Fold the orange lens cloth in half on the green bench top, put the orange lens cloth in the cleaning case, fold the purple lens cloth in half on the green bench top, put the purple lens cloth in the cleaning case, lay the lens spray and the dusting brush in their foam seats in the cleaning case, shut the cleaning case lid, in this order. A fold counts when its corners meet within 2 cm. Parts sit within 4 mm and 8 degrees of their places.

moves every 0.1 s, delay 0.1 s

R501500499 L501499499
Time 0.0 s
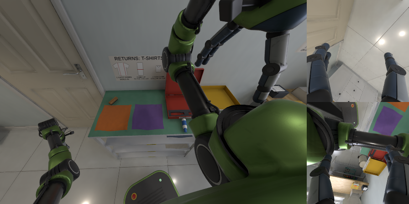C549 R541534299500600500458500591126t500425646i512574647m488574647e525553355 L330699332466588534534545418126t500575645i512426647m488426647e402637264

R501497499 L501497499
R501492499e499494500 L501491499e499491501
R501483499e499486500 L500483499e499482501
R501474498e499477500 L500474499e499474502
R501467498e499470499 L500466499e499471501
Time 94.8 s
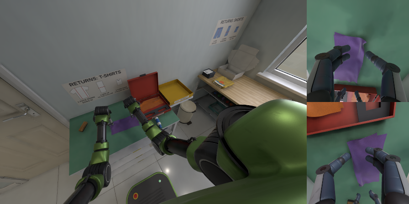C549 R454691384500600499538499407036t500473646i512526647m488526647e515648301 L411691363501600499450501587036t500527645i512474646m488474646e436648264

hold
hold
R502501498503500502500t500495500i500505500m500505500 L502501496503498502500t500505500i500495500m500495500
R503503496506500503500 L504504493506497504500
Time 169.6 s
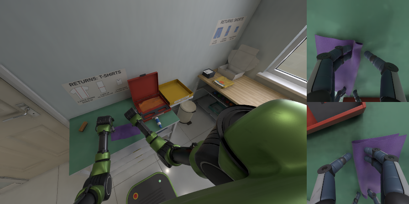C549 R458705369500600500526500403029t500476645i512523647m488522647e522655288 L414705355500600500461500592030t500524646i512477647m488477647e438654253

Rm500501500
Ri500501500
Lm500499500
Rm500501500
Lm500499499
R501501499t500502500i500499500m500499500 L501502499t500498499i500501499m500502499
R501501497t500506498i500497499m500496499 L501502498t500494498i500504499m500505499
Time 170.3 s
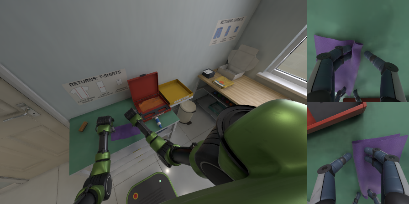C549 R458706369500600500526500403030t500476646i512523646m488523647e522655289 L414706355500600500461500592030t500524646i512477646m488477646e437654254

R502501496t500504500i500496500m500495500 L501502497t500495500i500504500m500504500
R502501496t500503500m500496500 L502501496i500503501
R502501496t500503501i500497501m500496501 L502501495t500498501i500503501m500503501
R502501496i500497500m500496500 L502502495t500498501i500504501m500504501
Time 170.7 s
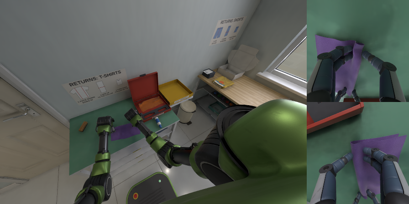C549 R458706368500600500526500403022t500481645i512519646m488519646e522655288 L414706354500600500461500592022t500519645i512480646m488481646e437654253

R502502495t500505500i500496501m500495500 L502502495t500495500i500504500m500504500
R502502495i500496501m500495500 L502502495t500496500i500504500m500504500
R502502495t500505500i500496501m500495500 L502502495t500495500i500504501m500505500
R503502495i500496500m500495500 L501502495t500496500
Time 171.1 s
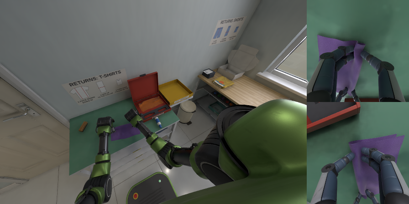C549 R459706367500600500526500403014t500484646i512515646m488514647e523655288 L414706353500600500461500592013t500515646i512484646m488486646e438654252

Rt500506500i500495500m500495500 L501502495t500495500i500503501m500504500
R503503495t500501499i500495500m500495500 L501503495t500494499i500504500m500505500
R502503495i500495500m500495500 L501503495t500494499i500504500m500505500
Ri500494500m500495500 Lt500494499i500504500m500505500
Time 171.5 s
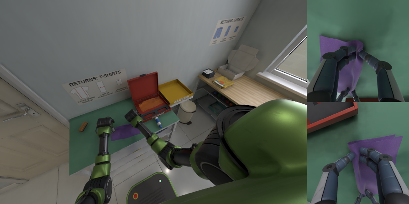C549 R459706367500600500526501403009t500484647i512512647m488509647e523656287 L415706352500600500461500592005t500511646i512488646m488490647e438655251

Ri500495500m500495500 Lt500498499i500504500m500505500
Rt500502499i500494500m500495500 Lt500499499i500504500m500505500
R501500500i500494500m500494500 L500499500i500504500m500506500
R500494503i500498499m500498499 L499493503i500504500m500501499
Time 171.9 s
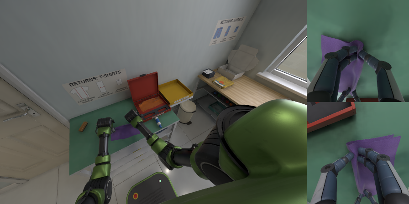C549 R459706366500600500526501403007t500482646i512508647m488504647e523656286 L415706352500600501461500592002t500511646i512491646m488493647e438655251

R497487511t500507498i500496498m500497498 L496487511i500504500m500500499
R493482519t500511496i500494496m500494496 L493482519i500505500
R491481525t500512495i500492496m500493496 L491481524i500505500
R491484525 L491484525i500505500
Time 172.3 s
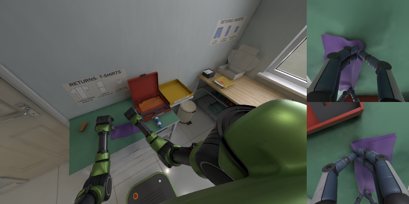C549 R458702369500600500526500403000t500488644i512503645m488501645e522655288 L414702355500600500461500592001t500511646i512495647m488493647e438654253

R493488521t500507497 L493488520t500496499i500502499m500503499
Ri500496499 L495493513t500492497i500505497m500506498
Lt500487494i500508495m500509496
Lm500509496
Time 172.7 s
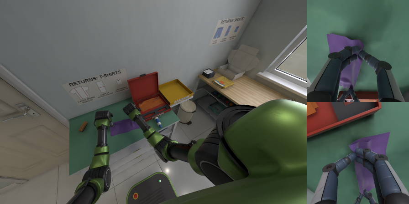C549 R456699376500600500526500403000t500489644i512502645m488500645e518652294 L412699361500600500461500592000t500511646i512495647m488493647e436650260

Lm500509496
hold
R501499499 L501498498
R501493497500499500500 L503493494500499500500
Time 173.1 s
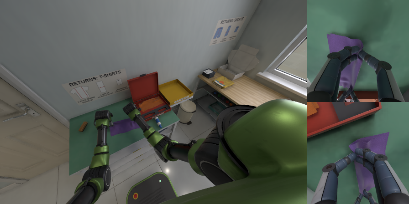C549 R456699376500600500526500403000t500489644i512501645m488500645e518652294 L411699362500600500461500592000t500511646i512495647m488493647e436650261

R503485494500497500500 L505485489500497500500
R505472489500495500500 L508472480500495500500
R507461484500493500500 L512461473500493500500
R510451478500493500500 L515451466500493500500
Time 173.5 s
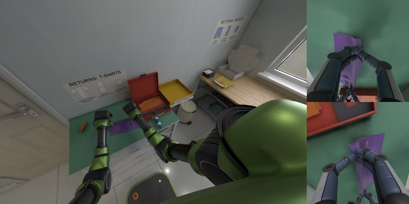C549 R457694374500600500529500404000t500489644i512501645m488500645e519652293 L413694358500600500458500591000t500511645i512495647m488493647e437651258

R512445473500494500500 L518445461500494500500
R516443467500496500500 L519442458499495500500
R519444461500497500500 L521444456
R523454452 L524454450
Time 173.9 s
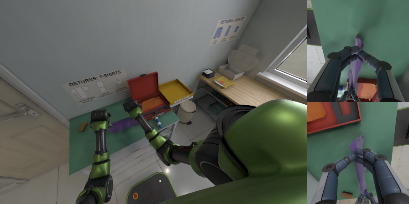C549 R460677366499600501535501406000t500489644i512501645m488500645e521654290 L418677346500600501452499588000t500510645i512495647m488493647e439654252

R527466444 L527466444499500500500
R529480441 L528481440
R528490442 L528490442
R524497452 L523497451
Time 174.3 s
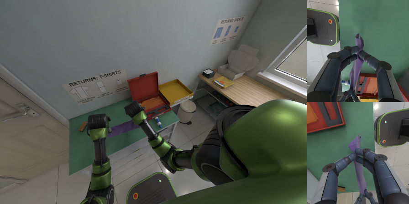C549 R468666349499600501536501407000t500489644i512501645m488500645e526657283 L426666329500600501452499587000t500510645i512495646m488493647e442657243

R518500463 L518499463
R511500478 L511500477
hold
R502500496
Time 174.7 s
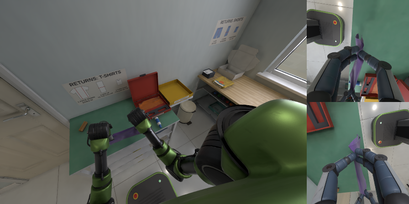C549 R473666338499600501536501407000t500489644i512501645m488500645e533660275 L431666318500600501452499588000t500510645i512495646m488493647e444660233

hold
hold
hold
hold
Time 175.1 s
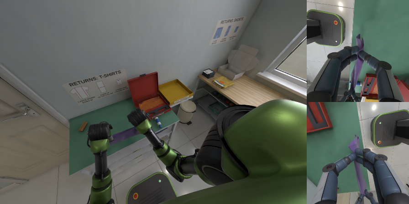C549 R474666337500600500536500407000t500489644i512501645m488500645e533660274 L431666317500600500452500588000t500510645i512495646m488493647e444660232

hold
hold
hold
B500497500
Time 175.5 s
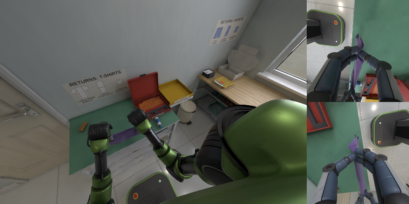C549 R474666337500600500536500407000t500489644i512501645m488500645e533660274 L431666318500600500452500588000t500510645i512495646m488493647e444660232

B501489501
B503478502
B505466502
B506455503
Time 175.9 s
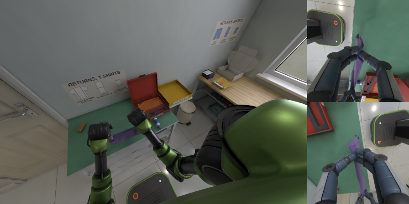C548 R474666338500600500536500407000t500489644i512501645m488500645e534660275 L432666318501600500452500588000t500510645i512495646m488493647e444660232

B507446503
B508440504
B509435504
B509432505
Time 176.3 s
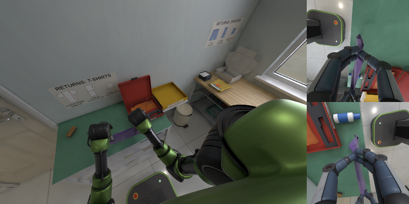C549 R474666338500600500536500407000t500489644i512501645m488500645e531660272 L431666318500600500452500588000t500510645i512495646m488493647e441660230

B509430505
B509431505
B509434505
B508439504
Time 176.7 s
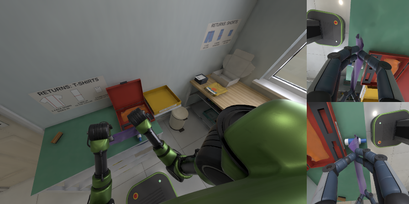C549 R473666337500600500536500407000t500489644i512501645m488500645e530660272 L431666317500600500452500588000t500510645i512495646m488493646e441660230

B507445504
B506453503
B505464502
B504475501
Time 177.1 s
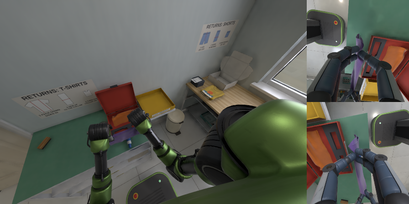C549 R473666337499600500536500407000t500489644i512501645m488500645e531660272 L431666317500600500452500588000t500510645i512495646m488493647e441660230

B502486501
hold
hold
hold
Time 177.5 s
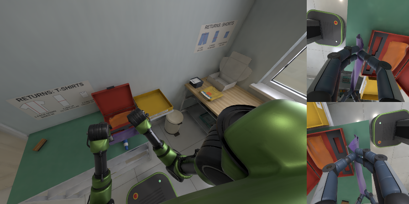C549 R473666337500600500536500407000t500489644i512501645m488500645e533660274 L431666317500600500452500588000t500510645i512495646m488493647e443660231

hold
hold
hold
hold
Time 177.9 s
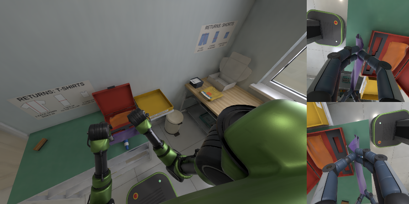C549 R474666337500600500536500407000t500489644i512501645m488500645e533660274 L431666318500600500452500588000t500510645i512495646m488493647e444660232

hold
hold
hold
R501507504 L501507504
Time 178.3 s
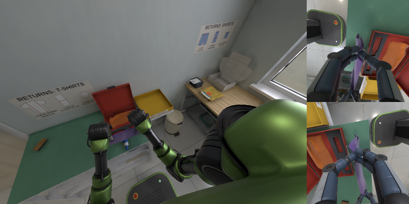C549 R474666337500600500536500407000t500489644i512501645m488500645e533660274 L431666318500600500452500588000t500510645i512495646m488493647e444660232

R502515510 L501515510
R500526520 L500526520
R497533528 L496532529
R490536536 L490535536
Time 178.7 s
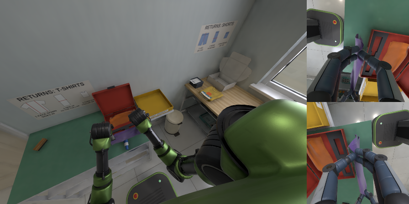C549 R474671341500600500536500407000t500489644i512501645m488500645e534660274 L431671321500600500452500588000t500510645i512495646m488493646e444660232

R485535541 L484535541
R480531546 L479531546
R476526550 L476527550
R474519555 L473519555
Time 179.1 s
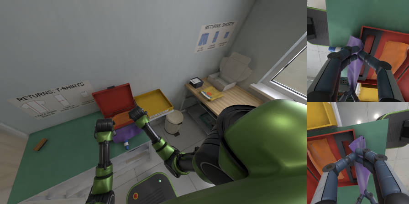C549 R469682354500600499536499407000t500489644i512501645m488500645e531659278 L427682335500600499452501588000t500510645i512495646m488493646e443659238

R472514558 L472513558
R471511559 L471510559
R472511558 L472511558
R473515554 L473516554
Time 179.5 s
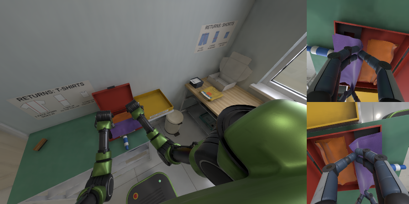C549 R461687373500600499536499407000t500489644i512501645m488500645e522654290 L418687353500600499452501588000t500510645i512495646m488493646e440654253

R476520550 L475521550
R479525544 L479526544
R481528538 L481528538
R485527530 L485527530
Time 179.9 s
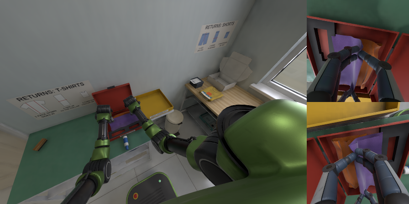C549 R453694388500600499536499407000t500489644i512501645m488500645e514647303 L411694369500600499452501588000t500510645i512495646m488493646e436646267

R489523523 L488523522
R493515514 L493515513
hold
Ri500496498 L499501502
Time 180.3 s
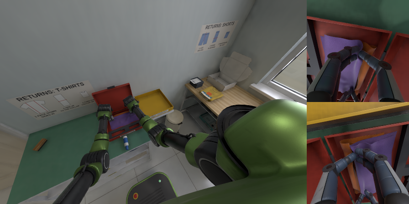C549 R450702396500600500536500407000t500489644i512502645m488501645e509641310 L407702376500600499452501588000t500510645i512495646m488493646e433640275

hold
hold
hold
R499498500t500506498i500497499m500495498 L499498500t500490496i500507497m500508497
R498496501t500502500i500503500m500502500 L498497501t500495497i500502498m500503498
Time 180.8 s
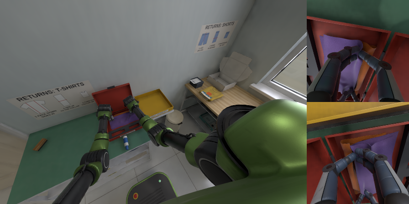C549 R450702396500600500536500407000t500489644i512501645m488501645e509640311 L407702377500600500452500588000t500510645i512495646m488493646e433639276

R498495502t500498501i500511501m500511501 L498496501t500503500i500493500m500495500
R498495502t500497501i500511501m500512501 L498495502
R498495502t500492502i500513502m500516501 L499495502t500509500i500487500m500489500
R499495502t500495501i500507501m500508501 L499495503t500504500i500494500m500494500
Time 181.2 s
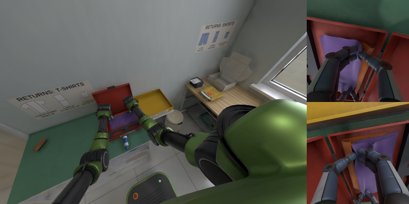C549 R449701397500600500536500407004t500488644i512509646m488508646e508639311 L406701377500600500452500588004t500512645i512491646m488491646e433639277

R499495502t500494501i500508501m500508501 L499495502t500507500i500492500m500492500
R499495503i500505500m500504500 L499495503
R499495503t500496500i500504500m500504500 L499495502t500504500i500495500m500495500
R499494503 L499494502
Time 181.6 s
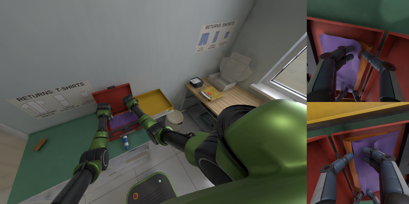C549 R449700398500600500536500407020t500481646i512518647m488518647e508638312 L406700378500600500452500588020t500519645i512482646m488482646e432638278

R499490502 L499490501
R500484499t500497500i500504500m500504500 L500484500t500505500i500496500m500496500
R502478494t500494500i500506500m500506500 L502478494t500506500i500495500m500495500
R505474488t500495500 L505475488m500495500
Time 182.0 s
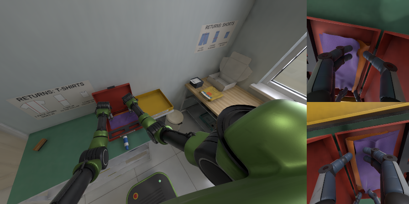C549 R448697399500600500536500407026t500478646i512520647m488521647e507638313 L406697379500600500452500587026t500522645i512479646m488479646e432637279

R508475484 L508476483
R509479482 L509478483
R507486486 L507486486
hold
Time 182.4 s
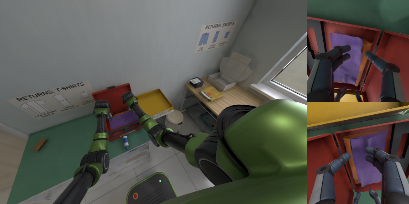C549 R450690395499600500536501407036t500473646i512526647m488526647e509641310 L407690375500600500452500588035t500527645i512475646m488474646e433640275

hold
hold
hold
hold
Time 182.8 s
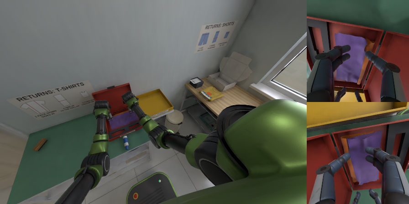C549 R451688393500600500536500407036t500473646i512526647m488526647e510642308 L408688373500600500452500588035t500527645i512475646m488474646e434642273

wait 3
R500498499
hold
hold
R501499499
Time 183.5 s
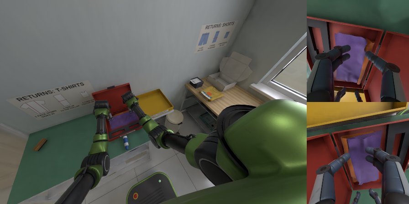C549 R451688393500600500536500407036t500473646i512526647m488526647e510642308 L408688373500600500452500588035t500527645i512475646m488474646e434641273

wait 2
R511491496500504500500t500494500i500506500m500506500 L498490490500499500500
R523482493500510500500 L495482477500497500500
R545476487500523500500 L490475455500493500500
R565476481500536500500 L485475436500490500500
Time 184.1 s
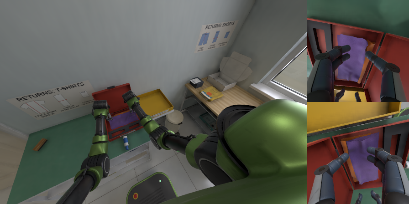C549 R455685392500600500531500405045t500468646i512530647m488531647e511643307 L407685370500600500450500587036t500527645i512475646m488474646e434643271

R579480478500545500500 L482477422500487500500
R586485476500551500500 L480480415500485500500
R588490476499553499500 L480483413499485500500
R588494477499554499500 L480485413499484500500
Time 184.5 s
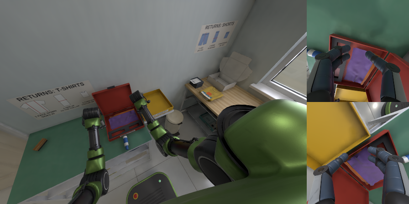C549 R478679386499600501484501401047t500467646i512532647m488532647e520650300 L401678347500600501439499579036t500527645i512475646m488474646e434652257

R586498478499554499500 L480487413498484500500
R583502478499554499500 L479489412498484500500
R576506479499553499500 L480490414499483500500
R566510481499550499500 L481491419499483500500
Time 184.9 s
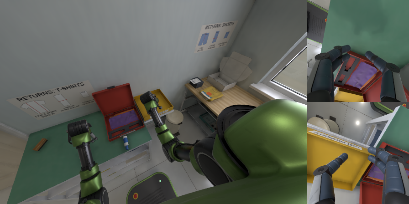C549 R505679378499600500432499427048t500467646i512532647m488532647e529655294 L394674320500600501426499567036t500527645i512475646m488474646e436658239

R549514486499542499500 L485493433499484500500
R532514491499532498500 L488495449499486500500
R517511496499520498500 L493497469
R508506498 L496499484499495500500
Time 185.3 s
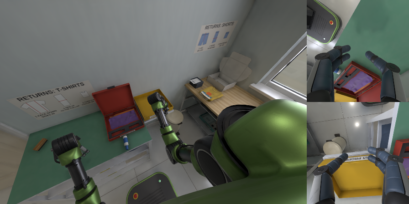C549 R520683374499600500407499463048t500467646i512532647m488532647e533656292 L389672300500600501416499554036t500527645i512475646m488474646e440661226

hold
hold
hold
hold
B500503500
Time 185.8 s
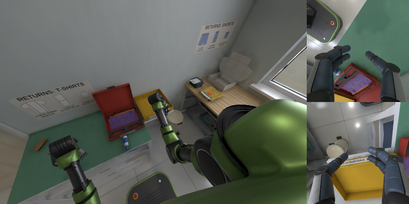C549 R521684374500600500405500469048t500467646i512532647m488532647e534656292 L388672297500600500414500552036t500527645i512475646m488474646e441661224

B499510500
B498521500
B497532501
B496543501
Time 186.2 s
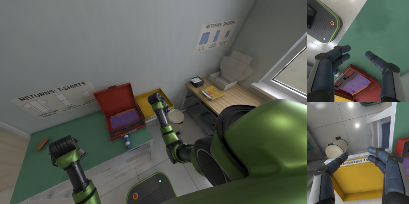C549 R520684373500600499405500469048t500467646i512532647m488532647e533656292 L387671297500600500414500552036t500527645i512475646m488474646e440661224

B495552501
B494559501
B493564501
B493568501
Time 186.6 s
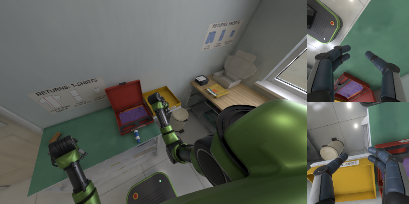C549 R521684374500600500405500469048t500467646i512532647m488532647e536656294 L388672297500600500414500552036t500527645i512475646m488474646e443661226

B493570502
B493570502
B493568502
B494565501
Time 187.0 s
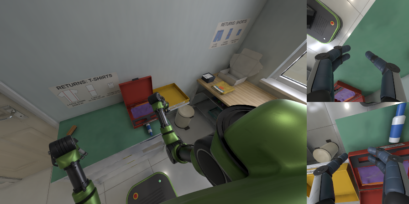C549 R521684374500600500405500469048t500467646i512532647m488532647e537656294 L389672298500600500414500552036t500527645i512475646m488474646e444661226

B494559501
B495551501
B496541501
B497531501
